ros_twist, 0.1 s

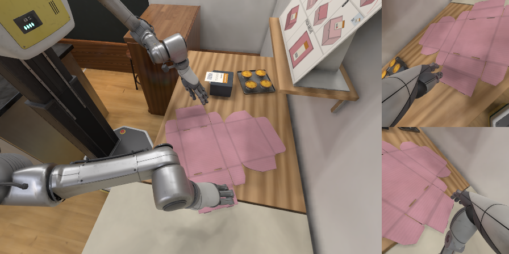R 721 -306 879, -17 -8 -98, 88 44 -19, 104, tips 6 -39 115, 25 142 112, 7 143 112, -12 143 109. L 529 137 891, -37 2 -93, -93 5 37, 39, tips 30 -105 101, 29 -155 104, 5 -166 110, -19 -156 105. Base. Camera 749 -441 1478, -18 55 -81, 96 27 -3

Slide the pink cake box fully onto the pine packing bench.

right_twist: {linear: {x: 0.158, y: 0.080, z: -0.048}, angular: {x: -0.03, y: 0.08, z: 0.21}}
right_gripper: {position: 0.104}
right_thumb: {thumb_x: 0.000, thumb_y: 0.000, thumb_z: 0.000}
right_index: {index_x: 0.000, index_y: 0.000, index_z: 0.000}
right_middle: {middle_x: 0.000, middle_y: 0.000, middle_z: 0.000}
right_ring: {ring_x: 0.000, ring_y: 0.000, ring_z: 0.000}
left_twist: {linear: {x: 0.014, y: 0.010, z: -0.024}, angular: {x: 0.00, y: 0.00, z: 0.00}}
left_gripper: {position: 0.039}
left_thumb: {thumb_x: 0.000, thumb_y: 0.000, thumb_z: 0.000}
left_index: {index_x: 0.000, index_y: 0.000, index_z: 0.000}
left_middle: {middle_x: 0.000, middle_y: 0.000, middle_z: 0.000}
left_ring: {ring_x: 0.000, ring_y: 0.000, ring_z: 0.000}
cmd_vel: {linear: {x: 0.000, y: 0.000}, angular: {z: 0.00}}
